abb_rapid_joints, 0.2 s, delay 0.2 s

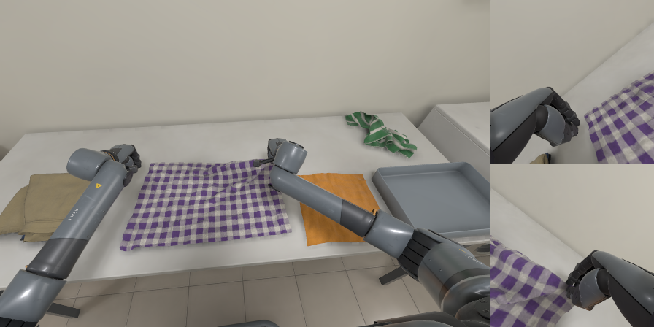R joints 25 38 -45 96 2 -59 64, 644 -173 904, 20 -2 -98, 98 -9 20, 0, tips 17 43 121, 24 57 124, 6 56 124, -13 52 121. L joints 14 35 -17 94 19 -52 24, 655 313 921, 20 1 -98, -98 3 -20, 0, tips 15 -42 122, 24 -53 125, 6 -53 125, -13 -52 121. Torso joints 735. Base. Head -7 49. Camera 127 -9 1488, 66 -8 -75, -12 -99 0
T_ROB_R: MoveAbsJ [24.8,37.7,-45.1,95.8,1.5,-59.3,64.0], vmax, fine, tool0;
T_ROB_R: g_MoveTo 0.0;
T_ROB_R: Set_thumb [17.2,43.4,121.2];
T_ROB_R: Set_index [24.4,56.9,124.2];
T_ROB_R: Set_middle [5.6,56.2,124.1];
T_ROB_R: Set_ring [-13.0,51.7,121.1];
T_ROB_L: MoveAbsJ [14.3,35.4,-16.9,94.4,19.2,-51.9,24.5], vmax, fine, tool0;
T_ROB_L: g_MoveTo 0.0;
T_ROB_L: Set_thumb [14.6,-42.3,122.0];
T_ROB_L: Set_index [24.0,-52.9,124.9];
T_ROB_L: Set_middle [5.6,-52.8,124.8];
T_ROB_L: Set_ring [-13.0,-51.8,121.3];
Set_torso [735.4];
Set_base [0.0,0.0,0.0];
Set_head [-6.8,48.7];

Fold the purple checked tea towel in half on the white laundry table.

T_ROB_R: MoveAbsJ [24.8,37.7,-45.0,95.9,1.5,-59.3,64.0], vmax, fine, tool0;
T_ROB_R: g_MoveTo 0.2;
T_ROB_R: Set_thumb [20.3,64.2,111.2];
T_ROB_R: Set_index [23.4,41.9,117.9];
T_ROB_R: Set_middle [5.6,49.8,120.6];
T_ROB_R: Set_ring [-13.1,51.6,121.1];
T_ROB_L: MoveAbsJ [20.1,34.5,-19.1,87.3,22.3,-52.6,22.2], vmax, fine, tool0;
T_ROB_L: g_MoveTo 10.4;
T_ROB_L: Set_thumb [14.4,-30.3,123.6];
T_ROB_L: Set_index [25.1,-62.0,124.9];
T_ROB_L: Set_middle [5.6,-62.1,124.8];
T_ROB_L: Set_ring [-14.2,-60.8,120.2];
